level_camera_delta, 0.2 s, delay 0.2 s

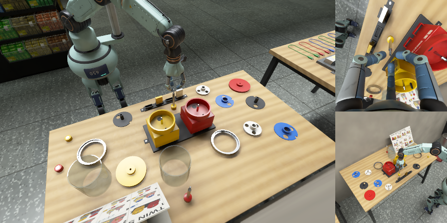R 14 547 639, 0 100 -1, 40 -1 -92, 26, tips 0 -21 146, 18 10 146, -18 10 146. Base. Camera 718, -2 76 65, 100 3 0

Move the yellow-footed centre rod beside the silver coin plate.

R499513501501501500502t500499501i501501501m499501501 B500500500
